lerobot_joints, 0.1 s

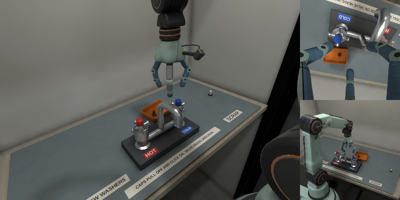R joints 10 -2 118 1 56 -86, 353 -61 222, 0 -1 -100, 24 97 -1, 72, tips 0 -44 146, 38 22 147, -38 22 146. Torso joints 279. Base. Camera -1 254 456, 72 -47 -51, -58 -81 -8
{"j1.pos": 9.7, "j2.pos": -2.2, "j3.pos": 118.3, "j4.pos": 1.1, "j5.pos": 56.0, "j6.pos": -86.1, "grip.pos": 50, "thumb_x.pos": 0.0, "thumb_y.pos": -43.7, "thumb_z.pos": 146.3, "index_x.pos": 37.9, "index_y.pos": 21.9, "index_z.pos": 146.5, "middle_x.pos": -37.8, "middle_y.pos": 22.0, "middle_z.pos": 146.3, "t1.pos": 278.7, "forward.pos": 0.0, "left.pos": 0.0, "turn_left.pos": 0.0}

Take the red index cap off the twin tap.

{"j1.pos": 1.5, "j2.pos": -3.0, "j3.pos": 119.1, "j4.pos": 0.3, "j5.pos": 56.0, "j6.pos": -59.3, "grip.pos": 51, "thumb_x.pos": 0.0, "thumb_y.pos": -43.2, "thumb_z.pos": 146.1, "index_x.pos": 39.0, "index_y.pos": 22.6, "index_z.pos": 146.2, "middle_x.pos": -38.0, "middle_y.pos": 22.5, "middle_z.pos": 146.0, "t1.pos": 278.6, "forward.pos": 0.0, "left.pos": 0.0, "turn_left.pos": 0.0}
